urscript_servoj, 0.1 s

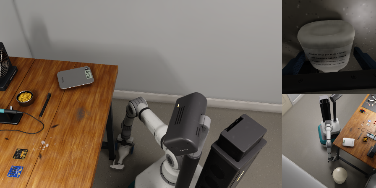R joints 10 93 71 26 34 -159, 547 -27 25, -20 28 -94, -82 -58 0, 110. Torso joints 65. Camera -297 587 1736, 51 -46 -73, -64 -77 3
servoj([0.1683, 1.6163, 1.2395, 0.4584, 0.5888, -2.7736])
rq_move(1)
set_torso([0.065])

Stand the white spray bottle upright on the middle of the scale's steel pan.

servoj([0.1683, 1.6133, 1.2456, 0.4603, 0.5860, -2.7758])
rq_move(91)
